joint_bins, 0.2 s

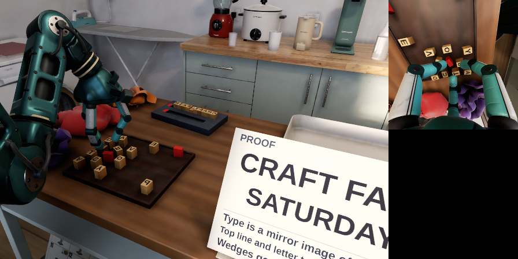R joints -24 12 125 -38 -114 -141, 406 79 82, -5 -2 -100, -78 63 3, 33, tips 0 -24 152, 21 12 152, -22 12 152. Torso joints 689. Base. Camera 1 -355 406, 79 39 -47, 45 -89 2

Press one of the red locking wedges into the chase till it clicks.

128 125 125 130 133 132 56 128 128 128 128 128 128 128 128 128 128 128 128 128
